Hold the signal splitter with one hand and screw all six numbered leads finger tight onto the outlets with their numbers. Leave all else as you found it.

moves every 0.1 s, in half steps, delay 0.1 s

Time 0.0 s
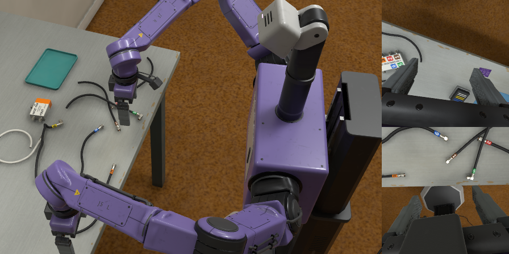C551 R465786494500600500512500599094e524711550 L442774388500600500488500401094e517710351

hold
R500496500 L500496500
R500486500e500486500 L500486500e500486500
R500470500e500470500 L500470500e500470500
R500454500e500454500 L500454500e500454500
R502442500e502446500 L502442500e502446502
R502438500e502444500 L502438500e502444502
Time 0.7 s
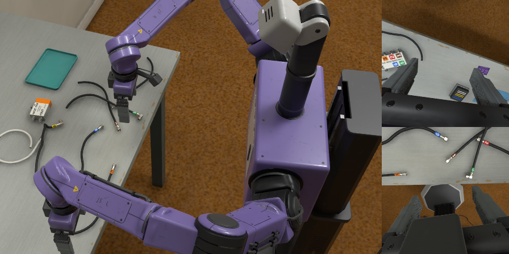C551 R465781493500600500512500599094e524707550 L442770388500600500488500401094e517706351

R500438500e502446500 L500438500e502444502
R500444500e500448500 L500444500e500448500
R500448500e500448500 L500448500e500448500
R500450500e500448500 L500450500e500448500
R500448500e500448500 L500448500e500448500
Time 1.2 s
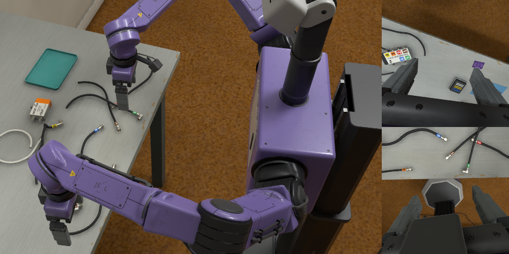C551 R465768493500600500512500599094e525695550 L442756388500600500488500401094e518694351

R500450500e500448500 L500450500e500448500
R500448500e500448500 L500448500e500448500
R500450500e500448500 L500450500e500448500
R500450500e500448500 L500450500e500448500
R500456500e498450500 L500456502e498452498
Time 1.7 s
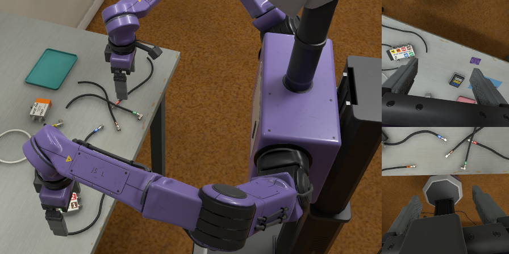C551 R465757493500600500512500599094e525684550 L442745388500600500488500401094e517682351

R500468500e496460500 L500468500e498460496
hold
L500494500
hold
hold
